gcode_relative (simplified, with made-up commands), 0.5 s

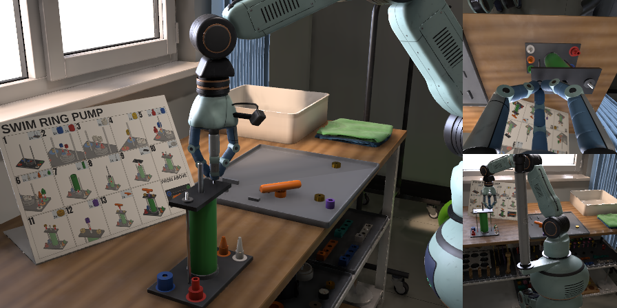R 452 252 204, 0 0 -100, 63 78 0, 5, tips 0 -10 145, 10 5 146, -10 5 146. Base. Camera 119 1156 565, 30 -90 -32, -95 -31 0

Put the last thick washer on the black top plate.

G91 G1 X0.5 Y0.1 Z-10.0 A0.0 B0.0 C0.0 S0.0
